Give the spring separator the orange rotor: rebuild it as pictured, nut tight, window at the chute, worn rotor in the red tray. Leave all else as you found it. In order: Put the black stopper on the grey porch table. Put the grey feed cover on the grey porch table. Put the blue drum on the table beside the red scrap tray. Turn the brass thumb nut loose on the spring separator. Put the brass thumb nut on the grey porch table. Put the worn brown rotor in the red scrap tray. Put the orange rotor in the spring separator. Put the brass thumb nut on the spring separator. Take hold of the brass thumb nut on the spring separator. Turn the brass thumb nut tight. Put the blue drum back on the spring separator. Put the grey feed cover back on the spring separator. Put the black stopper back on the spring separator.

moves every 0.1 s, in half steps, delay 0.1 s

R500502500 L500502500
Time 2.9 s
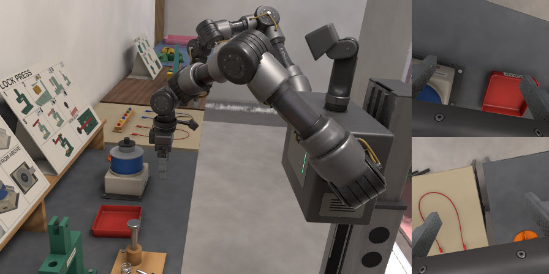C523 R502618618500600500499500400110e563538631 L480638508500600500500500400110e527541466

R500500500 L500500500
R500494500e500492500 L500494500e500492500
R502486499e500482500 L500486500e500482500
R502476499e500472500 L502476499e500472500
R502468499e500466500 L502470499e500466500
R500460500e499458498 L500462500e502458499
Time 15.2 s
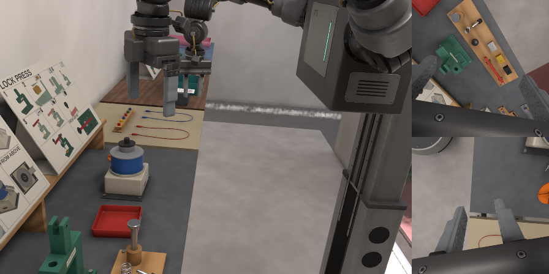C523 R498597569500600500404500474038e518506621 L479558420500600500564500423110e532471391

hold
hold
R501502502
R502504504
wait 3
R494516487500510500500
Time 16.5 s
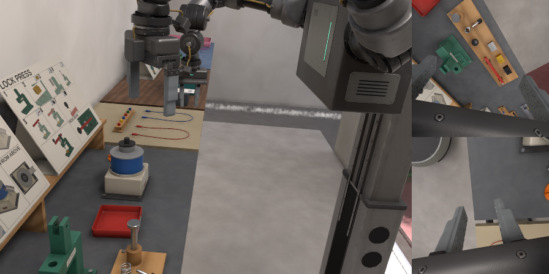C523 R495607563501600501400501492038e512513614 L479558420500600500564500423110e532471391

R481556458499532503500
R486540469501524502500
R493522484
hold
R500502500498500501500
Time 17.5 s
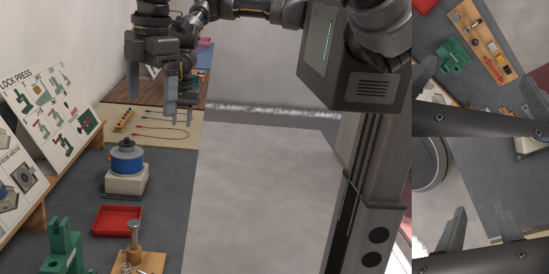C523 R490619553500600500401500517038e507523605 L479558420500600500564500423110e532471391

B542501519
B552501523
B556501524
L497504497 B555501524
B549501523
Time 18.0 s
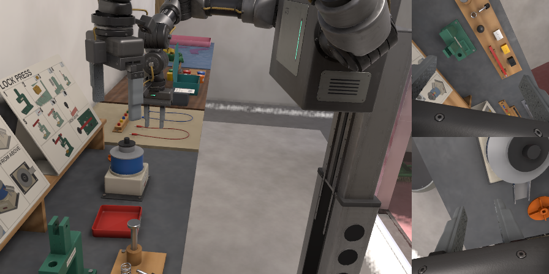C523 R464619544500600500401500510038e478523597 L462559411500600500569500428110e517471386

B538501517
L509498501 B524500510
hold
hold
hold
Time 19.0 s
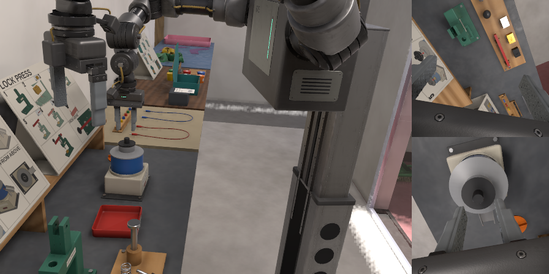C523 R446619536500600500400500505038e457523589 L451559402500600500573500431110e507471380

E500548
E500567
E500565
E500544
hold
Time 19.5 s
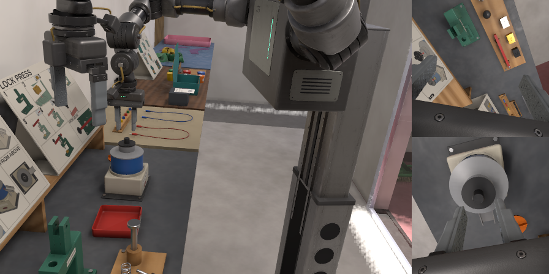C523 R446619536500600500400500505038e457523589 L451558403500600500573500431110e507471380

hold
hold
hold
hold
hold
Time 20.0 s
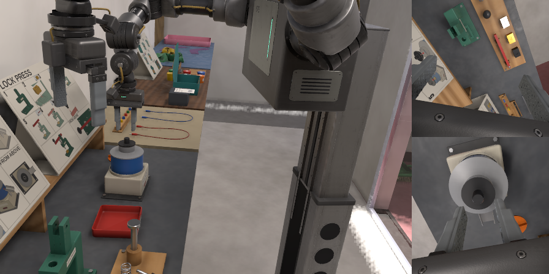C523 R446619536500600500400500505038e457523589 L451558403500600500573500431110e507471380

R501526497
R503548495
R503558497
R501548497
R500530500
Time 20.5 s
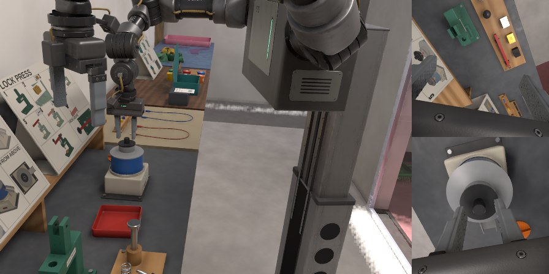C523 R446627536500600500400500505038e457528588 L451558403500600500573500431110e507471380

R502514499
hold
R500502500500502500475
hold
R500502500500500500500
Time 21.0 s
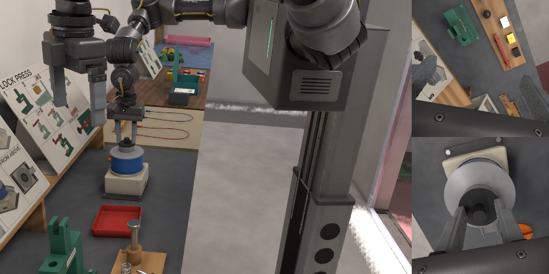C523 R446630535500600500400500505034e457531587 L451558403500600500573500431110e507471380

hold
hold
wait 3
R501476502
R504450511
R513438540
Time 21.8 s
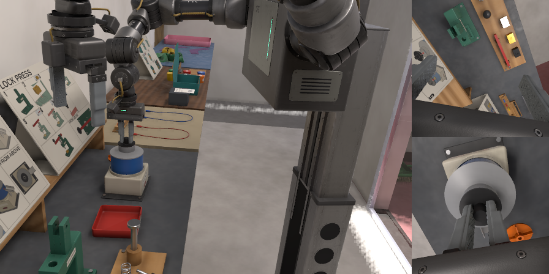C523 R446628535500600500400500505017e457530587 L451559403500600500573500431110e507471380

R524448570
R532468595
R534488607
R535504613e550488600
R535510611e556492600
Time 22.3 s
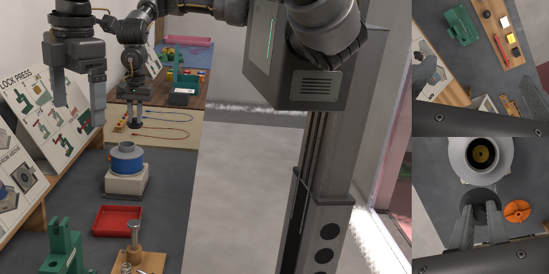C523 R452617553500600500400500505017e463522606 L451558403500600500573500431110e507471380

R534524602
R534542594
R526570578
R519592559
R511606534
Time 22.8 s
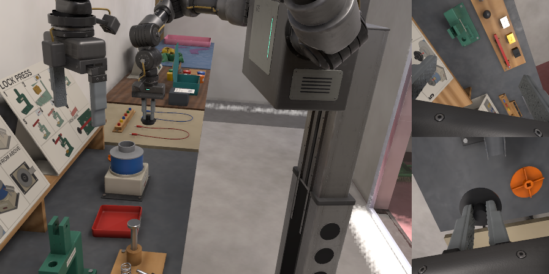C523 R460625577500600500400500505017e477526627 L451558403500600500573500431110e507471380

R505612515
R501616504
R500614500e491568471
R500608500e490562469
R499596498
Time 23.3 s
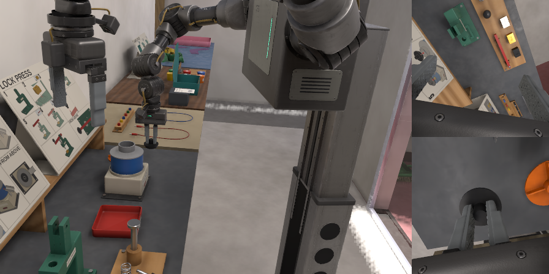C523 R461653582501600500400501505017e478543625 L451559402500600500573500431110e507471380

R499570498
R499546498
R499522498
hold
hold
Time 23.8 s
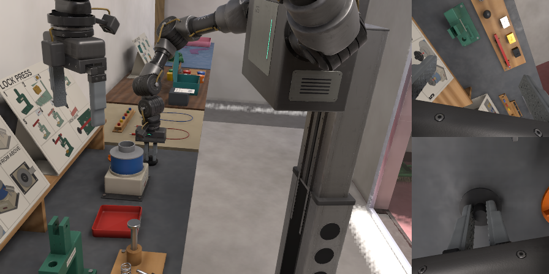C523 R461668582500600500400500505017e477552620 L451558403500600500573500431110e507471381

hold
R500504500500500500521
hold
hold
hold
R500496500
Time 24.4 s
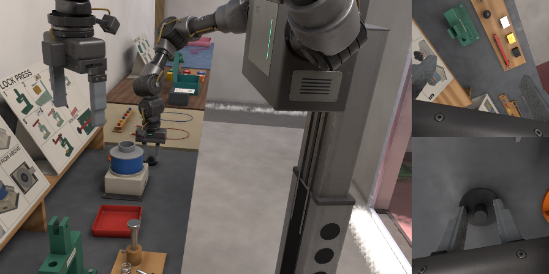C523 R461669582500600500400500505038e477553620 L451559403500600500573500431110e507471381

R500474500
R500446500
R500418500
R499398498
R498388494
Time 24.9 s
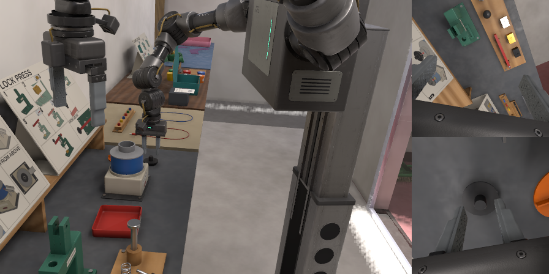C523 R461659582500600500400500505038e477546623 L451558403500600500573500431110e507471381

R495388485
R489398466e483436493
R480410443e464440465
R473436420
R469460403
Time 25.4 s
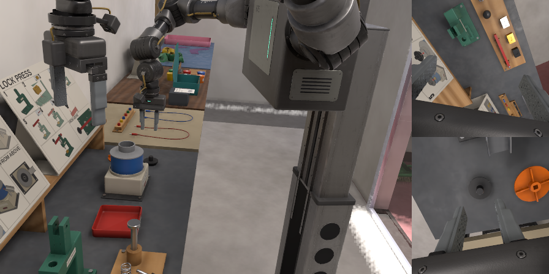C523 R459632576499600500400499505038e475530625 L451558403500600500573500431110e507471380

R466480391
R463492388500500500536
R465502389
R467506395
R472520410
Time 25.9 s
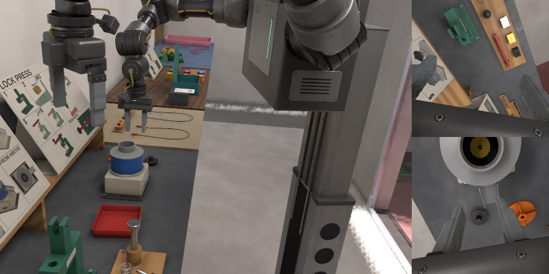C523 R451626550500600500400500505049e461528602 L451559403500600500573500431110e507471381

R478536431
R488546462
R496544487
R501530502
Re499498498
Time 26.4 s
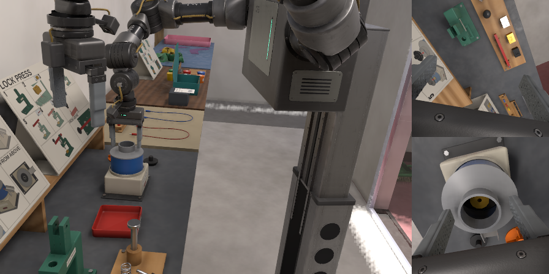C523 R446634535500600500400500505074e457535587 L451559402500600500573500431110e507471380

hold
R499500498500500500473
hold
R500502500
hold
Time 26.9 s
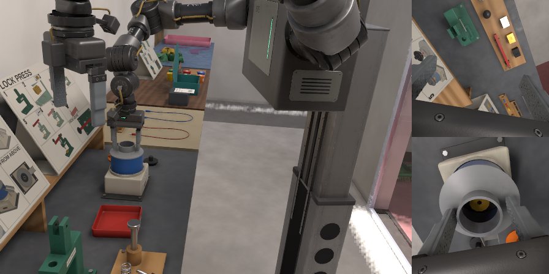C523 R446636535500600500400500505058e457535586 L451559402500600500573500431110e507471380

hold
hold
hold
hold
R502478499
R511452501
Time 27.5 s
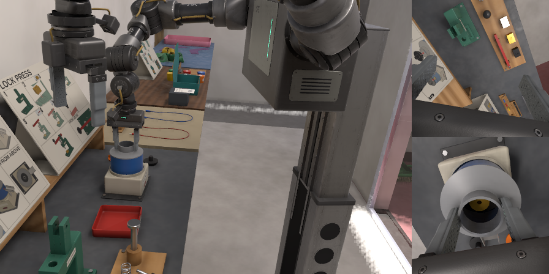C523 R446636535500600500400500505053e457535586 L451558403500600500573500431110e507471380

R537434503
R564438505
R590458505
R603484508
R609508508
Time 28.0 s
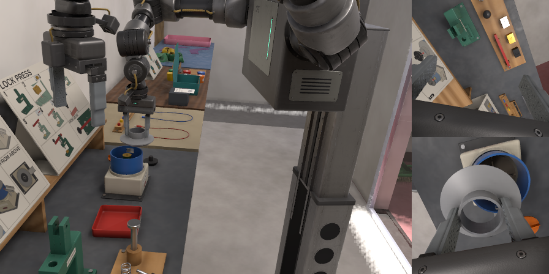C523 R457622536500600500400500505053e457527590 L451558403500600500573500431110e507471380

R605528509
R592554505
R571576505
R545596503e511582488
R521606502e518582497
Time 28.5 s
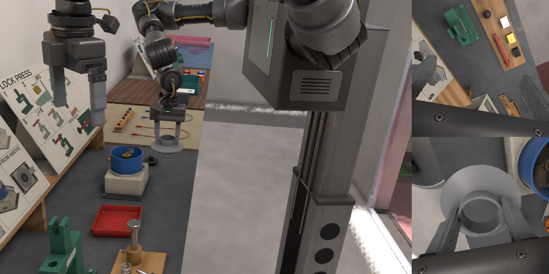C523 R481631538500600500400500505053e458538588 L451558403500600500573500431110e507471380

R507612502e522580504
R503612501
R501602502
R500590500
R500568500
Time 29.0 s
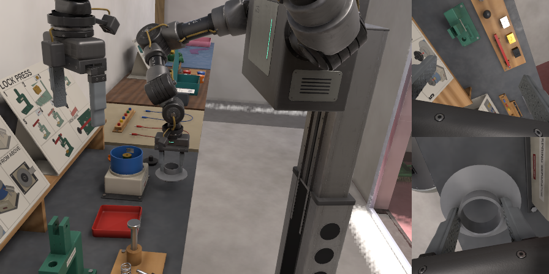C523 R484658538501600501400501505053e463558587 L451559403500600500573500431110e507471380

R500544500
R500522500
hold
hold
R500504500500500500521
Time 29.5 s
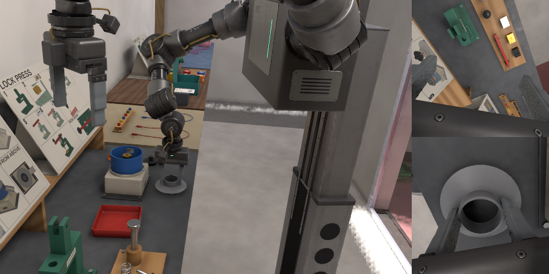C523 R484667538500600500400500505053e466565588 L451558403500600500573500431110e507471380

hold
hold
hold
R500496500
R500476500
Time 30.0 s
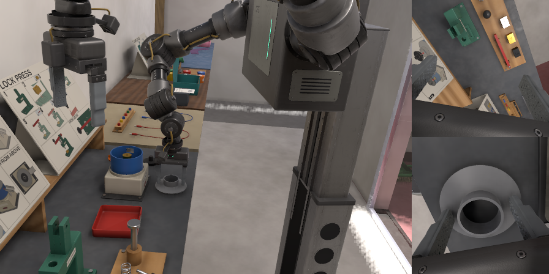C523 R484668538500600500400500505074e466565588 L451559403500600500573500431110e507471380

R499452498
R499424498
R499406498
R496396499e470420497
R487398500e472414496
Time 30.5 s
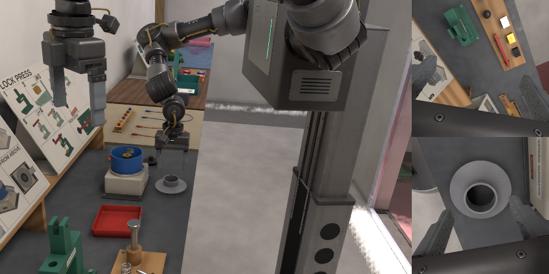C523 R484651538500600500400500505074e463556588 L451558403500600500573500431110e507471380

R461414496e477418501
R432436492e485430507
R408466489e492450507
R400490487500500500460e496470499
R417522488500500500460
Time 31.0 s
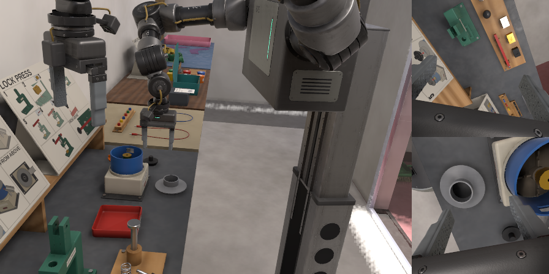C523 R469634536500600500400500505074e458538589 L451558403500600500573500431110e507471381

R441542491500500500460
R472550496500500500462
R489544499
R500528500
hold
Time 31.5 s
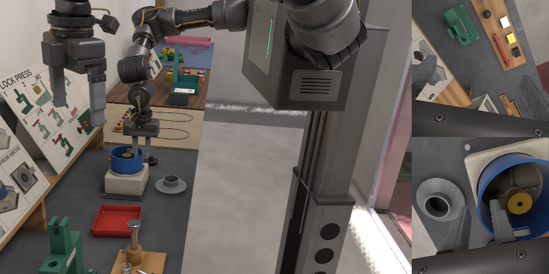C523 R459643535501600500400501505026e458542587 L451559403500600500573500431110e507471380

hold
R502502499500500500474
hold
hold
hold
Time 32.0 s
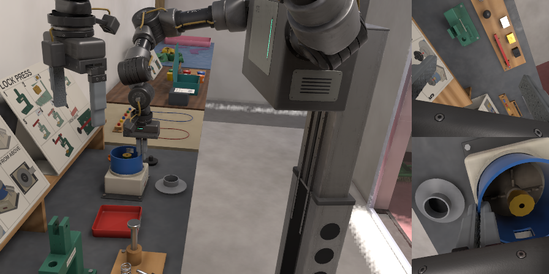C523 R459643535500600500400500505003e458543586 L451558403500600500573500431110e507471380

hold
R500502500
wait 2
R500474500
R502444499
R506414494
R518406484
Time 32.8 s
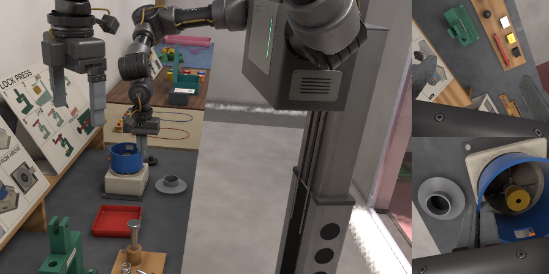C523 R459638535500600500400500505003e458539587 L451559403500600500573500431110e507471380

R542426462
R569458439500500500500e483462426
R585488423e482476397
R588500420e487490387
R589514422e497514384
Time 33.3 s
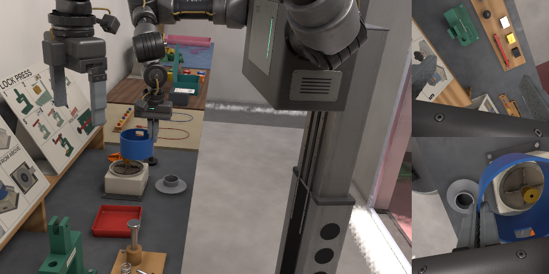C523 R471623524500600500400500505003e454528576 L451558403500600500573500431110e507471381

R584530427
R573558437
R556582451
R535604470
R517614486
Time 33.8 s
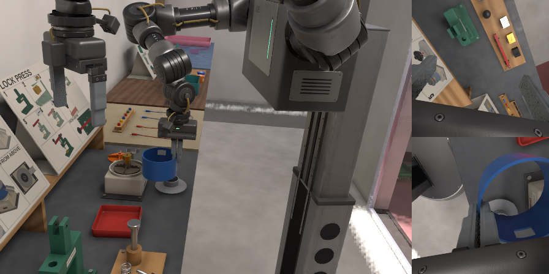C523 R490633507500600500400500505003e456539550 L451558402500600500573500431110e507471381

R506612498e526594511
R503602501
R499578503
R496550501
R498524501
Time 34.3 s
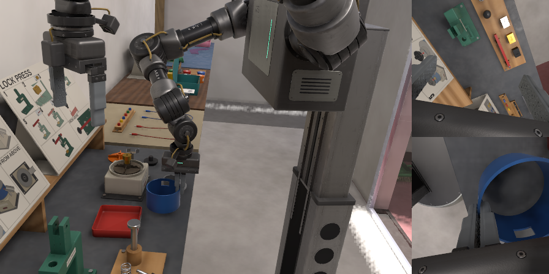C523 R493658505501600500400501505003e463560550 L451558403500600500573500431110e507471380

hold
hold
hold
R500502500
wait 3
R500502500500500500523
hold
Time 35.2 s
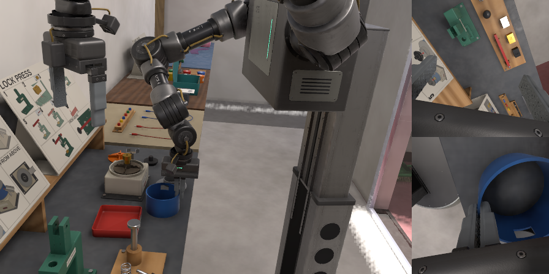C523 R493661505500600500400500505003e463562550 L451559403500600500573500431110e507471380

hold
hold
R500500500
R501480502
R499454503500502500500
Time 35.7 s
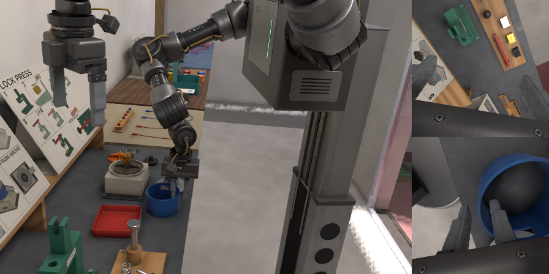C523 R493661505500600500400500505026e463562550 L451558403500600500573500431110e507471380

R495422504500512500500
R490402507500526500500
R477402514500556500500e470408511
R464418524500588500500e474410523
R455446531502610499500e480436542
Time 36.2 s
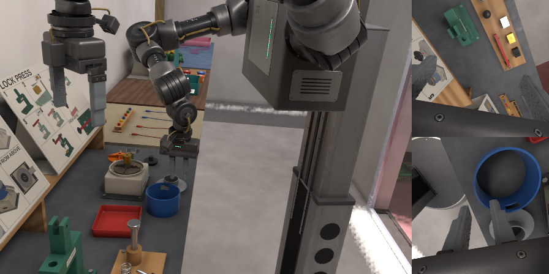C523 R490642507500600499403500523026e458548552 L451558402500600500573500431110e507471380

R452474534501618497522e490474555
R451494532499618498500e495492558
R451502532500618500500e499504557
R453502531500618500500e500502554
R453502531502620499500e500494546
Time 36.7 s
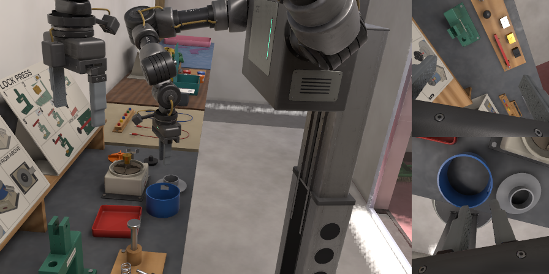C523 R478635514500600499466501594026e455541564 L451559403500600500573500431110e507471380

R451502532500620500500e499480538
R451502530501618502500e500486540
R451502532501618502500e503496543
R451502532500618500500e506506540
R451500532500618500500e507506542
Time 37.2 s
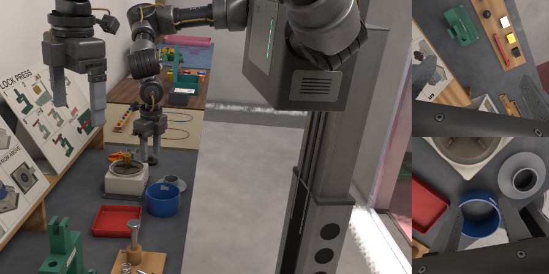C523 R466635522500600500563500577048e456539575 L451559402500600500573500431110e507471380

R451502532500618500500e508508539
R454502533500620500500e509510535
R453502531500620500500e508506533
R453502531500618500500e503490524
R453504531500616500500e502488520
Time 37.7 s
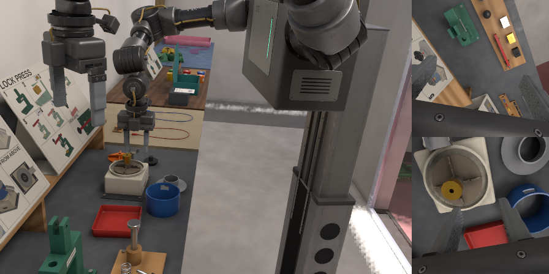C523 R454634530500600500599500485048e458541585 L451558403500600500573500431110e507471380

R462514525500592500500
R474528517500562500500
R488528508500532500500
hold
R500504500
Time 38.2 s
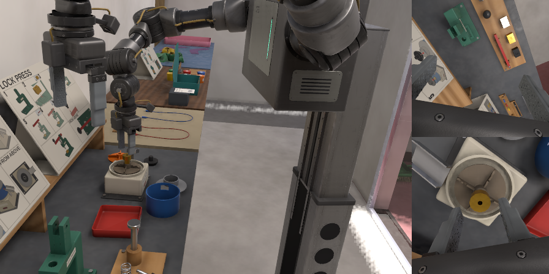C523 R446638535500600500567500426048e459543588 L451558403500600500573500431110e507471380

hold
hold
R500516500
R500530500
R503536501
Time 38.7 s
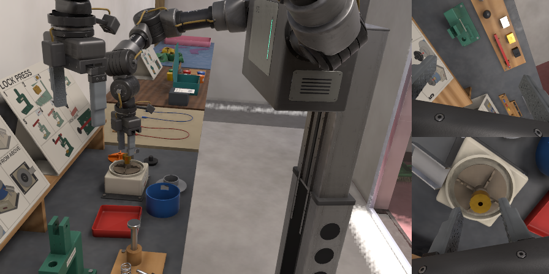C523 R446639535500600500566500425048e459544588 L451558403500600500573500431110e507471380

R502532499
R500522500
R500510500
hold
R503502501501500502460
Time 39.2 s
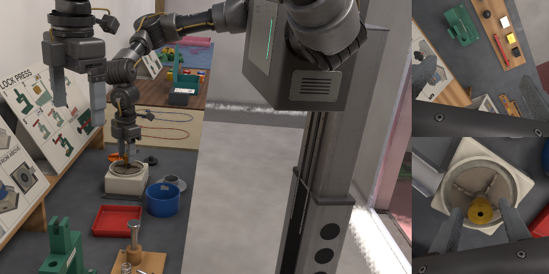C523 R446645535500600500566500425048e460548587 L451558403500600500573500431110e507471380

R500502500501500502460
R500502500500500500460
R500502500500500500470
hold
hold
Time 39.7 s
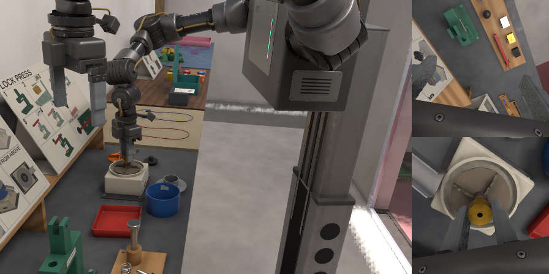C523 R446645535499600500566500425028e460548587 L451558403500600500573500431110e507471380

R500502500500458500500
R500502500500414500500e491474492
R500502500500388500500
R498502501500384500500
R498502501500384500500
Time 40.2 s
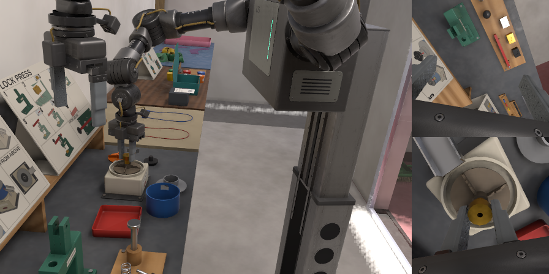C523 R447645535500600500596500472028e458544586 L451558402500600500573500431110e507471381

R498502501500386500500
R496502501500388500500e491468484
R496502501500386500500
R496502501500386500500
R496502501500386500500e498492492
